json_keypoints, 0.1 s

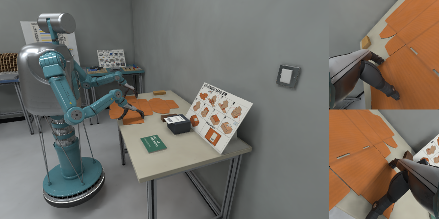R 469 -214 785, -7 0 -100, 100 2 -7, 96, tips 15 -37 106, 21 130 107, 4 130 108. L 552 219 798, -6 0 -100, -100 -2 6, 96, tips 15 12 123, 21 -104 125, 4 -107 125. Base. Camera 270 -1383 1366, 33 86 -40, 93 -36 1
{"right": {"points": [477.2, -214.3, 904.3, 411.1, -215.3, 788.6, 526.9, -213.4, 780.6], "thumb": [15.4, -36.5, 106.1], "index": [21.2, 130.1, 107.3], "middle": [3.9, 130.5, 107.8]}, "left": {"points": [559.0, 220.0, 917.6, 494.3, 218.2, 801.2, 610.1, 220.5, 794.5], "thumb": [14.9, 12.0, 123.1], "index": [21.0, -104.1, 124.8], "middle": [4.1, -107.3, 125.4]}, "base": [0.0, 0.0, 0.000]}

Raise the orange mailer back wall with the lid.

{"right": {"points": [467.8, -212.9, 904.4, 401.6, -213.9, 788.7, 517.3, -211.9, 780.6], "thumb": [15.2, -36.7, 105.9], "index": [21.1, 131.0, 106.4], "middle": [4.0, 130.2, 108.0]}, "left": {"points": [524.9, 225.2, 916.6, 459.0, 223.4, 800.8, 574.7, 225.7, 792.9], "thumb": [15.1, 11.4, 123.4], "index": [21.0, -105.8, 124.1], "middle": [4.1, -106.2, 124.9]}, "base": [0.0, -0.1, 0.000]}
